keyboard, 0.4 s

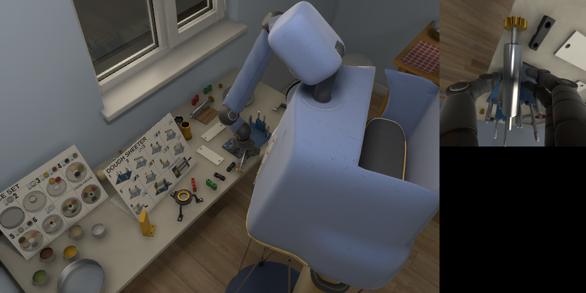R 127 1456 1186, 10 94 32, -95 -1 31, 47, tips 0 -36 177, 15 34 178, -15 34 178. Base. Camera 1523, 0 77 64, 100 0 0

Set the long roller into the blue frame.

> x12 thumb 0 7 0 index 0 -6 0 middle 0 -6 0
